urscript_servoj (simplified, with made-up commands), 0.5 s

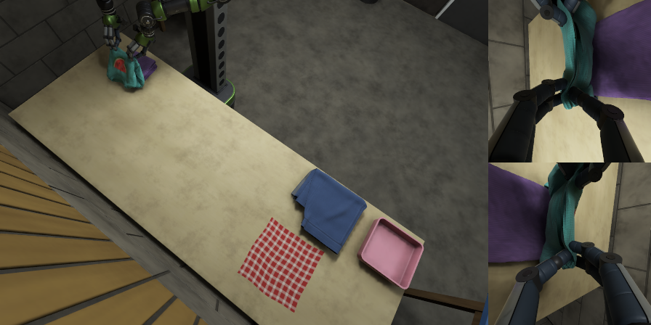R joints -6 -16 98 11 -77 -24, 434 -111 147, 61 44 -66, 63 24 74, 0, tips 0 -5 145, 12 7 148, -12 10 145. L joints -36 -15 97 4 -71 23, 417 6 146, 71 -25 -65, -67 4 -74, 0, tips 0 6 145, 12 -11 148, -12 -12 146. Torso joints 840. Base. Camera 835 937 1113, -32 -15 -93, -62 78 8
right: servoj([-0.1076, -0.2872, 1.7164, 0.1849, -1.3508, -0.4248])
right: rq_move(255)
right: set_thumb([0.000, -0.005, 0.145])
right: set_index([0.012, 0.007, 0.148])
right: set_middle([-0.012, 0.010, 0.145])
left: servoj([-0.6250, -0.2545, 1.6859, 0.0725, -1.2368, 0.4021])
left: rq_move(255)
left: set_thumb([0.000, 0.006, 0.145])
left: set_index([0.012, -0.011, 0.148])
left: set_middle([-0.012, -0.012, 0.146])
set_torso([0.840])
set_base([0.000, 0.000, 0.0000])

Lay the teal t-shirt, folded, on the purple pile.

right: servoj([-0.1061, -0.3521, 1.7136, 0.1948, -1.2804, -0.4249])
right: set_thumb([0.000, 0.018, 0.131])
right: set_index([0.012, -0.015, 0.137])
right: set_middle([-0.012, -0.005, 0.138])
left: servoj([-0.7030, -0.2969, 1.6684, 0.0619, -1.1635, 0.4992])
left: set_thumb([0.000, -0.019, 0.130])
left: set_index([0.012, 0.012, 0.137])
left: set_middle([-0.012, 0.005, 0.138])
set_base([0.000, 0.000, 0.0001])
